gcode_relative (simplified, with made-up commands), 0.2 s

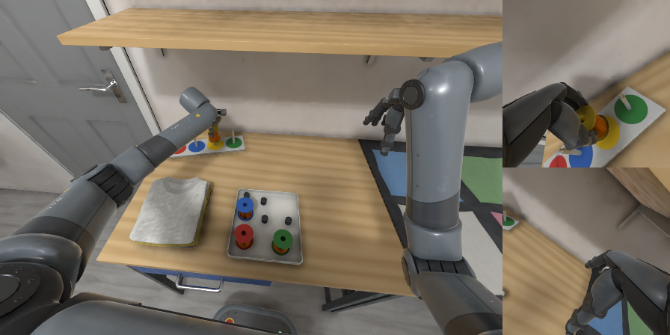R 556 -252 1092, 0 0 -100, 100 0 0, 96, tips 17 -13 122, 29 106 123, 6 107 125, -18 107 121. L 754 273 894, 0 0 -100, -99 -16 0, 36, tips 17 -20 123, 26 -72 125, 6 -73 125, -14 -43 56. Base. Head 9 49. Camera 128 12 1402, 65 10 -75, 15 -99 0

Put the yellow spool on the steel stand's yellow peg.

T2 G91 G1 X0.6 Y0.0 Z-4.7 A0.0 B0.0 C0.0 S21.2
